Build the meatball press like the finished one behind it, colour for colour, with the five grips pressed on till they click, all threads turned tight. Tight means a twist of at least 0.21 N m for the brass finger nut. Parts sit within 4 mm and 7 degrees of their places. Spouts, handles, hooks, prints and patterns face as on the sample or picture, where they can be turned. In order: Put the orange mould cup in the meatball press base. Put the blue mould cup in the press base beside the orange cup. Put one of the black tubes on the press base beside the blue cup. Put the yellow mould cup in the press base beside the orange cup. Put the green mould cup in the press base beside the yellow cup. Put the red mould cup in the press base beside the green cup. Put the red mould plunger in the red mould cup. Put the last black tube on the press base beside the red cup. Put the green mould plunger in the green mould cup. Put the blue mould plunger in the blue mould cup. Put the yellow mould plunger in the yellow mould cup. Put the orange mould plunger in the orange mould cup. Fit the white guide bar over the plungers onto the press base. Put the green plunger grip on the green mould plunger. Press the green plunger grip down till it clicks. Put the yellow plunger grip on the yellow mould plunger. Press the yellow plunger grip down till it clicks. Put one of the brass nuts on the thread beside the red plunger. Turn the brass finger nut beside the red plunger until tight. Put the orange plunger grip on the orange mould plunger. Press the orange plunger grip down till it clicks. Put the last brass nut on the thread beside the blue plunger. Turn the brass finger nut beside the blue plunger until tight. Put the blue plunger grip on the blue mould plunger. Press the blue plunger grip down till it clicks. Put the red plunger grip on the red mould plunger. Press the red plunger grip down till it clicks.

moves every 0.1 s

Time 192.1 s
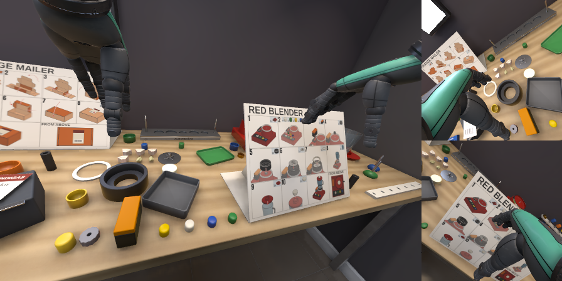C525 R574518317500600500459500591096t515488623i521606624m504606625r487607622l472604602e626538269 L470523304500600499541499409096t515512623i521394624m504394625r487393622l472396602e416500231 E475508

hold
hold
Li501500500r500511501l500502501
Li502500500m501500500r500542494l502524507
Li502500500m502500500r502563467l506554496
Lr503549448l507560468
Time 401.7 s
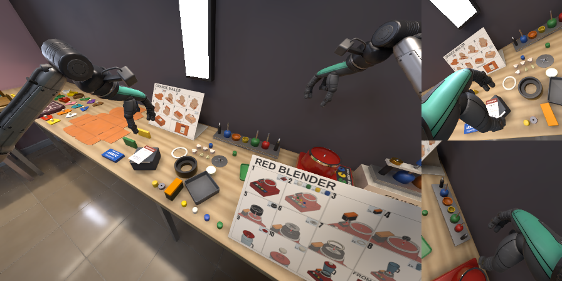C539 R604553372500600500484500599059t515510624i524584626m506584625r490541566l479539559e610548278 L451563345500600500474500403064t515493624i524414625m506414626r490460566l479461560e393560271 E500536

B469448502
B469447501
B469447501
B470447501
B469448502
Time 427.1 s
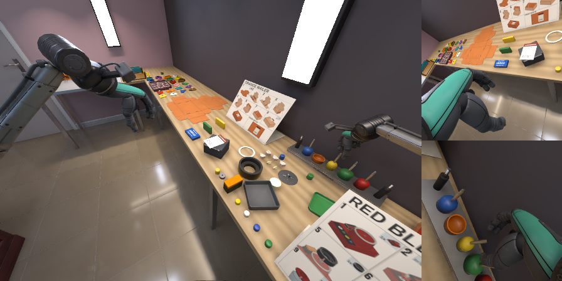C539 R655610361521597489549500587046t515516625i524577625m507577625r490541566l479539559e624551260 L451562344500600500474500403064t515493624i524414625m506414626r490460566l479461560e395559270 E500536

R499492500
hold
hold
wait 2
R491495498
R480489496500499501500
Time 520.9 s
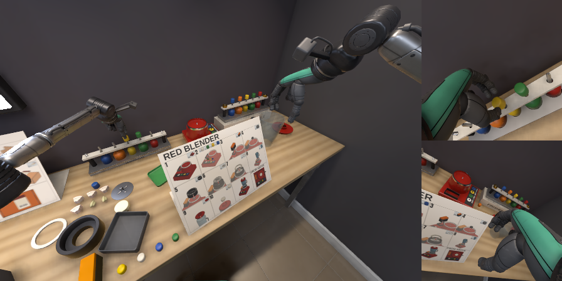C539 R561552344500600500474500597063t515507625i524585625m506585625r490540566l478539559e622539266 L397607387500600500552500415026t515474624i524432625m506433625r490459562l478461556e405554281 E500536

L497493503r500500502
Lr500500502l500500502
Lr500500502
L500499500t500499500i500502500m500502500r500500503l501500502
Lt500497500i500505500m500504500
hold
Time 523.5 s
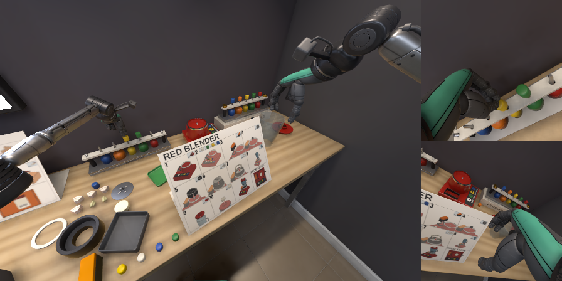C539 R561552344500600500474500597063t515507625i524585625m506585625r490540566l478539559e622539266 L397607388500600500552500415000t515459624i523450625m507450625r490459561l479460555e405554282 E500536

L500507500t501494498i500503499m499503499
L500508499t501490496i499505498m499505497r500500499l500500499
Lt502488496i498506498m499506497r500499498l500499498
Lr500499497
Ll500499498
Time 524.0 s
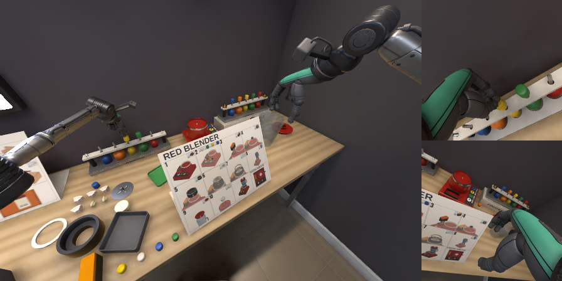C539 R561552344500600500474500597063t515507625i524585625m506585625r490540566l478539559e621539266 L397607388500600500552500415000t514457624i523450625m506451625r490458558l479459553e405554282 E500536

Lt502489496r500499498l500499498
L498508500r500499498
L498510500
L499512500
L499515500
L499517500
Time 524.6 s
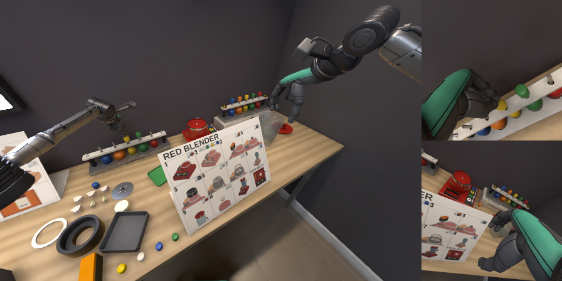C539 R561552344500600500474500597063t515507625i524585625m506585625r490540566l478539559e621539267 L396607389500600501552501415000t514457624i523450625m506451625r490457556l478458551e405554283 E500536

hold
hold
hold
L498512500
L498508499
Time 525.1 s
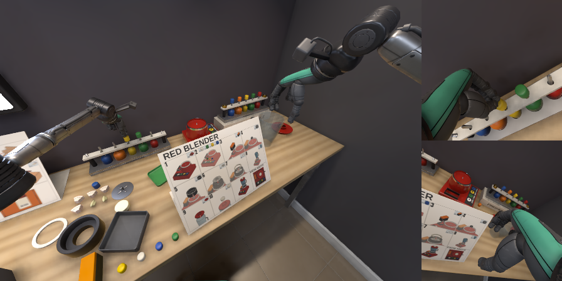C539 R561552344500600500474500597063t515507625i524585625m506585625r490540566l478539559e621539267 L396607389500600501552501415000t514457624i523450625m506451625r490457556l478458551e405555283 E500536

L498502500
L498496500
L499491500t501496498i500500499m500499499r500501502l501501501
L500486499t501509500i502487501m501488500r500504504l500501502
L501486499t500517501i501483501m501481501r500502508l501502507e497492500
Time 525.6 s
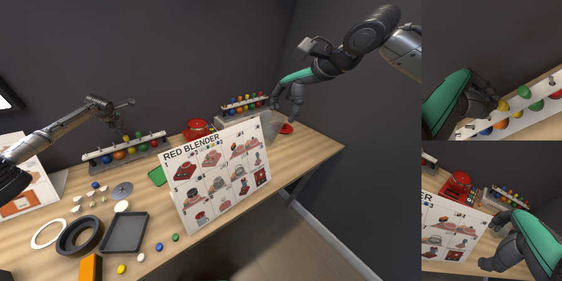C539 R561552344500600500474500597063t515507625i524585625m506585625r490540566l478539559e622539266 L396604388500600500552500415000t515458623i524447625m506447624r490459558l479459552e405553281 E500536

L501488500500501500500t500505501i500497500m500497501
L505494502500503500500t500504501i499498500m500498501r500500504l500501504
L510500505500506500500t500505500i500495499m500496500r500500502l500500502
L517504508500510500500t500512500i500487500m500488500
L521505511500512500500i500490500l500500501
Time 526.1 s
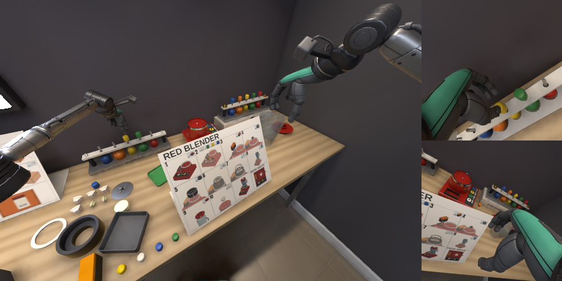C539 R561551344500600500474500597063t515507625i524585625m506585625r490540566l478539559e622539266 L399602389500600500547500412020t515471624i524436625m506435626r490460565l479461559e406552282 E500536

L523504511501513500500
L522504511501512500500
L517503508500510500500
L512502506500507500500
L505501503
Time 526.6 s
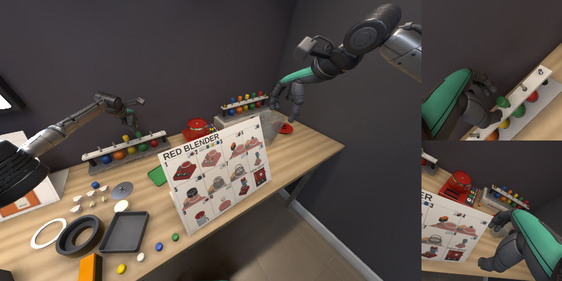C539 R561551344500600500474500597063t515507625i524585625m506585625r490540566l478539559e622539266 L409604394500600500528500404036t515479624i524428626m506428626r490460566l479461559e411553286 E500536

hold
L500500499
hold
hold
hold
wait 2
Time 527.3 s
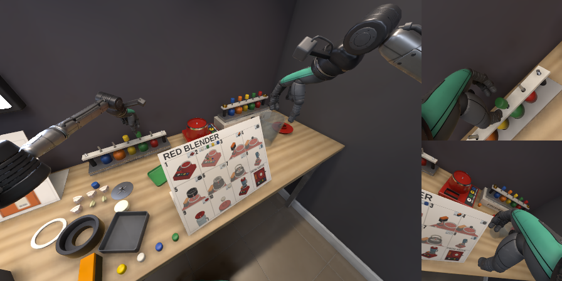C539 R561551344500600500474500597063t515507625i524585625m506585625r490540566l478539559e622539266 L410604394500600500528500404036t515479624i524428626m506428626r490460566l479461559e411553286 E500536

L500508501
L500515502
L500520501
L500517500
L500511500
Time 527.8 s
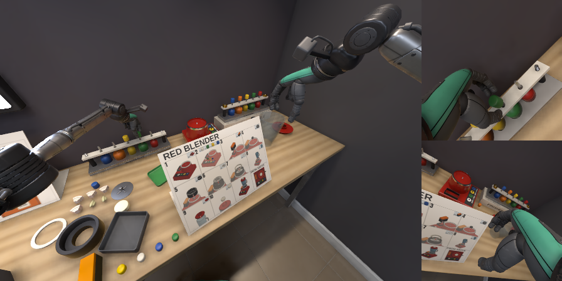C539 R561551344500600500474500597063t515507625i524585625m506585625r490540566l478539559e622539266 L410611395500600500528500404036t515479624i524428626m506428626r490460566l479461559e413555287 E500536

hold
hold
Lt500497500i500504500m500504500
Lt500495500i500506500m500506500
Lt500495500i500506500m500506500
Lt500495500i500506500m500506500
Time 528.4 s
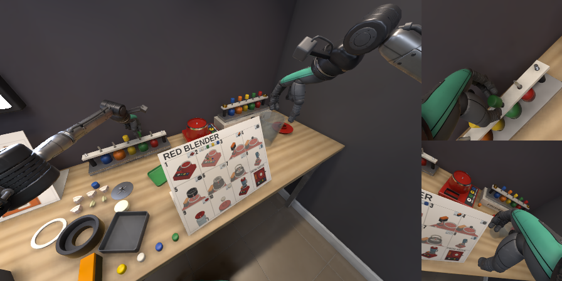C539 R561551344500600500474500597063t515507625i524585625m506585625r490540566l478539559e622539266 L410611395500600500528500404026t515474624i524433626m506433626r490460566l479461559e414555287 E500536

Lt500496500i500506500m500506500
Lt500496500i500506500m500506500
Lt500501500i500507499m500501499
Lt500496499i500502499m500502498
Lt501490498i499502499m500504498r500500498l500500498
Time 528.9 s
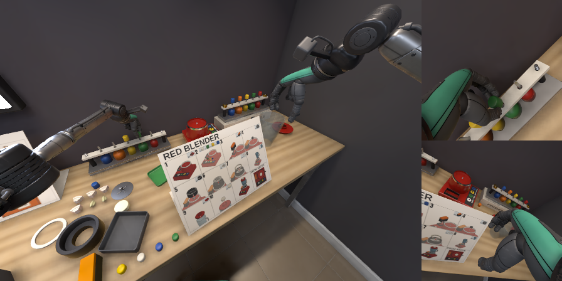C539 R561551344500600500474500597063t515507625i524585625m506585625r490540566l478539559e622539266 L410611395500600500528500404020t515474625i524440626m506438625r490460566l479461559e414555287 E500536

Lr500500497
Li499504499m500505499l501500497
Lt501491498r500500497
Li499505498r500500497l501499498
Ll500500498
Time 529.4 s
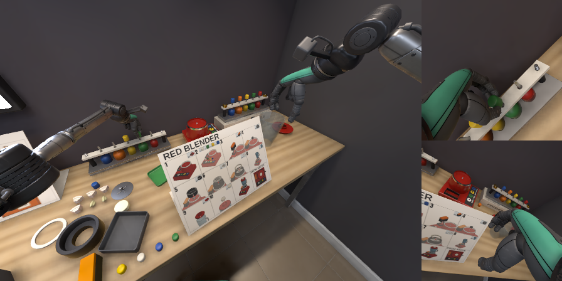C539 R561551344500600500474500597063t515507625i524585625m506585625r490540566l478539559e622539266 L410611395500600500528500404018t515471625i524439626m506438626r490460562l479460556e414555287 E500536

Lr500500497l500500498
Lt501490497l500500498
Lm500505498r500499497l500499498
Ll500499498
Lm499506498
L500497500t501489498r499499499l500499499
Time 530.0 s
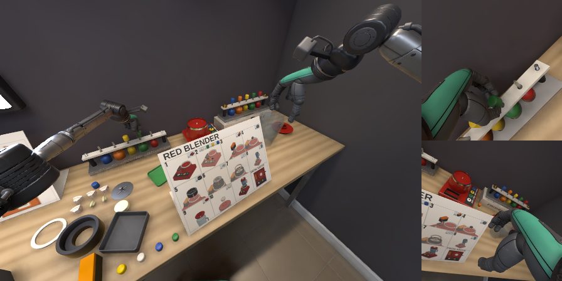C539 R561551344500600500474500597063t515507625i524585625m506585625r490540566l478539559e622539266 L410612395500600500528500404018t515471624i524439625m506439625r491459557l479459552e414555287 E500536

Ll500499499
L500497500t501489497i499505499r499499499
Lt501488497r500498499
Lm500506497
Li499506498
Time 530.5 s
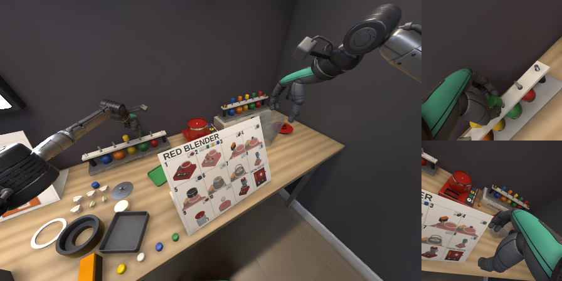C539 R561551344500600500474500597063t515507625i524585625m506585625r490540566l478539559e622539266 L410611395500600500528500404017t515471624i523438626m506439626r490457556l478458551e413555287 E500536

hold
L500501499
L500502499t500491498i500504499m500505498
L500502500t500497499i500501499m500502499
L500501500t500501500i500499500m500499500
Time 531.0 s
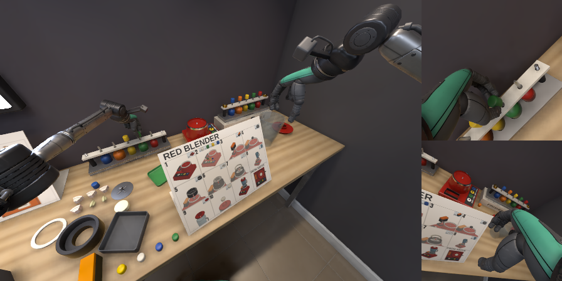C539 R561551344500600500474500597063t515507625i524585625m506585625r490540566l478539559e622539266 L410611395500600500528500404018t515472625i524439625m506439625r490457556l478458551e414556287 E500536

Lt500501500i500499500m500499500
Lt500501500i500498500m500498500
Lt500502500i500497500m500497500
Lt500505500i500493500m500493500r500501501l500501501
Lt500508500i500490500m500490500r500501502
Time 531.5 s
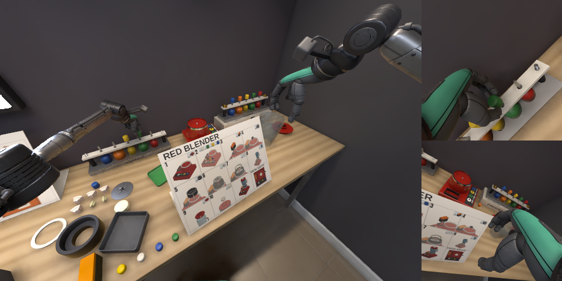C539 R561551344500600500474500597063t515507625i524585625m506585625r490540566l478539559e622539266 L410612395500600500528500404026t515475625i524434625m506434625r490457556l478458551e414556287 E500536

Lt500505500r500502506l501502505
Lr500501504l500501503
Lr500501507l501501505
Lr500501505l500501504
L500498500r500501503l501501504
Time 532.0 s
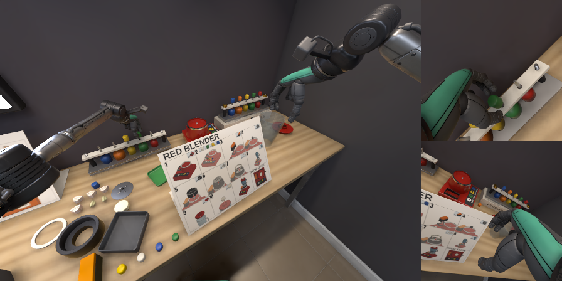C539 R561551344500600500474500597063t515507625i524585625m506585625r490540566l478539559e622539266 L410612395500600500528500404039t515480625i524426625m506426625r490459564l479461557e414556287 E500536

L500489500r500500502
L500479500
L500474500
L501476499
L500485499
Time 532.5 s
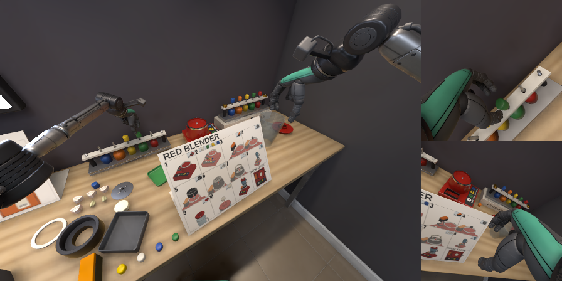C539 R561551344500600500474500597063t515507625i524585625m506585625r490540566l478539559e622539266 L410603395500600500528500404039t515480625i524426625m506426625r490460566l479461560e412553286 E500536

hold
hold
hold
hold
L500493494500504500500
L500487487500508500500e480495487
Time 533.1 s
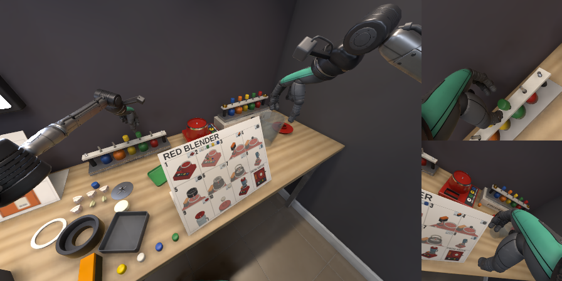C539 R561551344500600500474500597063t515507625i524585625m506585625r490540566l478539559e622539266 L410601394500600500526500403039t515480625i524426625m506426625r490460566l479461560e411552286 E500536

L498478479500512500500
L498474473500515500500
L498470469500518500500
L499469468500518500500
L499470470499518500500
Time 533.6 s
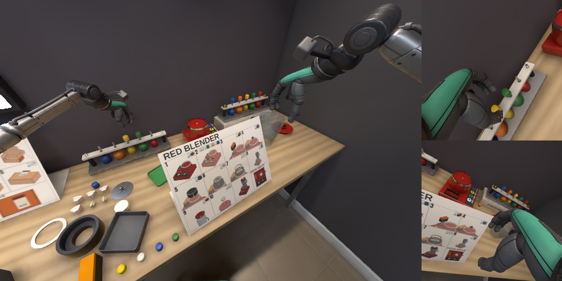C539 R561551344500600500474500597063t515507625i524585625m506585625r490540566l478539559e622539266 L409590383499600501504501400039t515480625i524426625m506426625r490460566l479461560e396549274 E500536

L499472472499517499500
L500478478499513499500
L500484484500509500500
L500492492500505500500
hold
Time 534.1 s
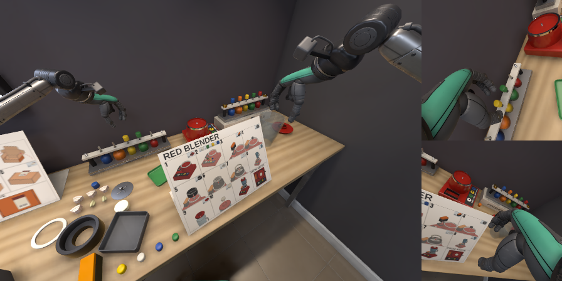C539 R561551344500600500474500597063t515507625i524585625m506585625r490540566l478539559e622539266 L409579372499600501481501402039t515480625i524426625m506426625r490460566l479461560e390547267 E500536

L500500500
hold
hold
hold
B500500499
B501499492
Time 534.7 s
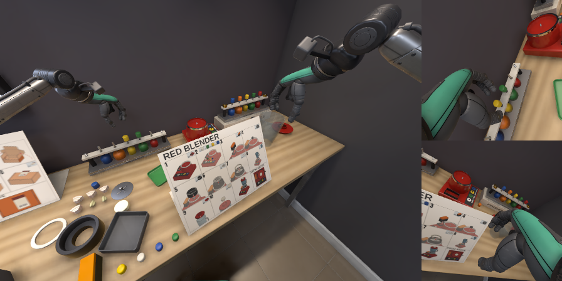C539 R561551344500600500474500597063t515507625i524585625m506585625r490540566l478539559e622539266 L409579372500600500481500402039t515480625i524426625m506426625r490460566l479461560e390547267 E500536

B502498479
B503496463
B504494448
B505492436
B506492427
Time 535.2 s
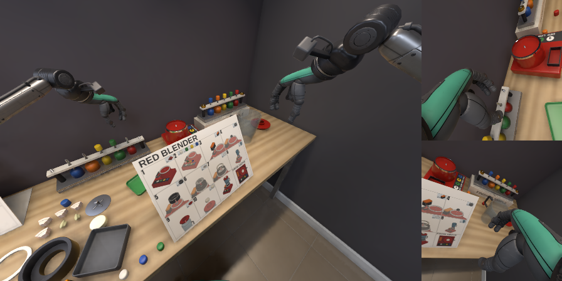C539 R561551344500600500474500597063t515507625i524585625m506585625r490540566l478539559e622539266 L409579372500600500481500402039t515480625i524426625m506426625r490460566l479461560e390547267 E500536

B506491422
B506491421
B506491424
B505493430
B505493439
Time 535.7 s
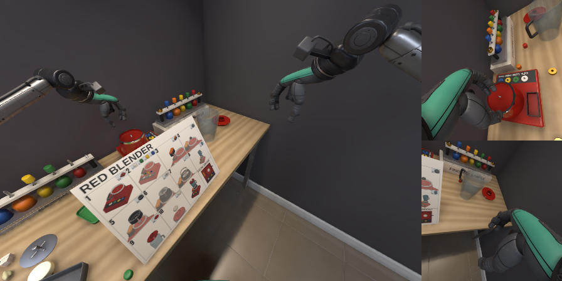C539 R561551344500600500474500597063t515507625i524585625m506585625r490540566l478539559e620539268 L409579372500600500481500402039t515480625i524426625m506426625r490460566l479461560e389547264 E500536

B504495451
B503496466
B501498482
B502500488
B505504479
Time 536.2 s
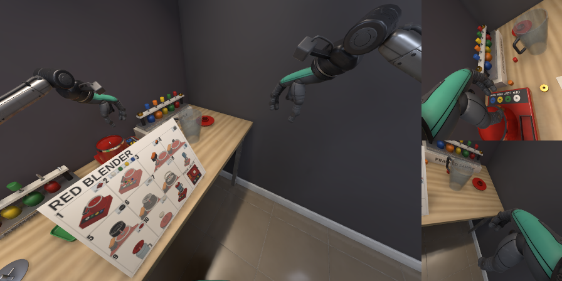C539 R561551344500600500474500597063t515507625i524585625m506585625r490540566l478539559e621539267 L409578372500600500481500402039t515480625i524426625m506426625r490460566l479461560e390547267 E500536

B509508460
B513510444
B516511435
B516511435
B514510442
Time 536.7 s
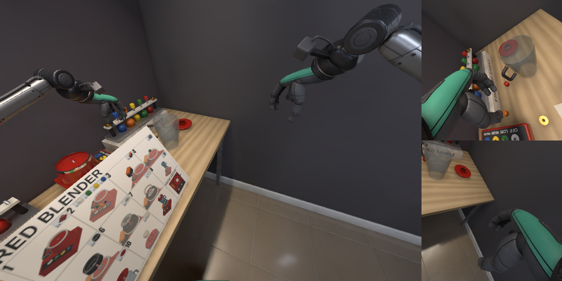C539 R561551344500600499474501597063t515507625i524585625m506585625r490540566l478539559e621539267 L409579372500600500481500402039t515480625i524426625m506426625r490460566l479461560e390547263 E500536

B510508456
B506504474
hold
hold
hold
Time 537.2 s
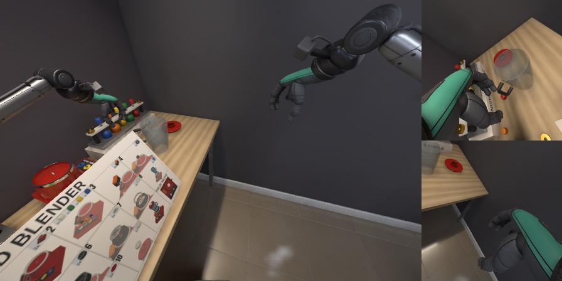C539 R561551344500600500474500597063t515507625i524585625m506585625r490540566l478539559e622539266 L409579372500600500481500402039t515480625i524426625m506426625r490460566l479461560e390547267 E500536

hold
hold
L499502500
L499510496500503500500m500499500
L498521491500508500500
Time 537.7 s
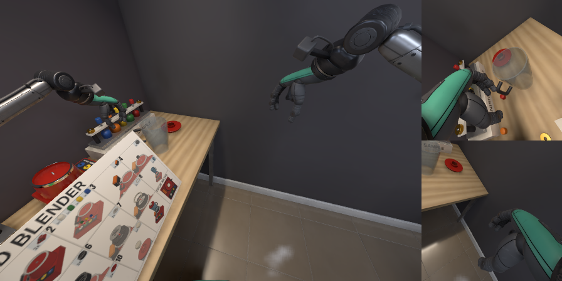C539 R561551344500600500474500597063t515507625i524585625m506585625r490540566l478539559e622539266 L409581371500600500479500402039t515480625i524426625m506426625r490460566l479461560e390547266 E500536

L495535485500512500500
L493544482500515500500
L493550480500517500500
L494551479500517500500
L495552479500517500500
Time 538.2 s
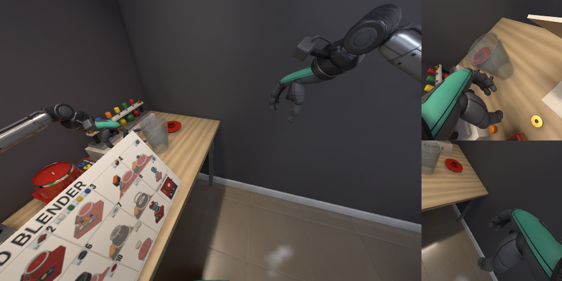C539 R561551344500600500474500597063t515507625i524585625m506585625r490540566l478539559e622539266 L406604362500600500453500411039t515480625i524426625m506425625r490460566l479461560e386553259 E500536

L498551479500517500500
L505548479500514500500
L510544479500509500500e498508492
L513534483500506500500e498505493
L510524488e499504496
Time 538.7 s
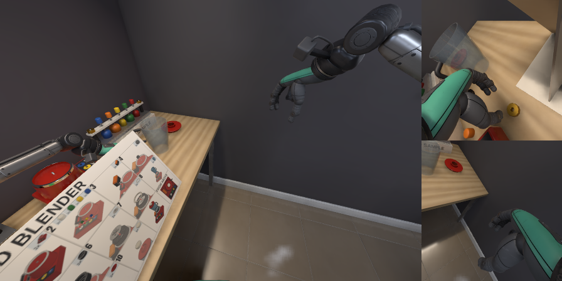C539 R561551344500600500474500597063t515507625i524585625m506585625r490540566l478539559e622539266 L408624353500600500438500421039t515480625i524426625m506425625r490460566l479461560e385558254 E500536

L506512494500502500500
L502504498
L500500500
hold
hold
L498509496
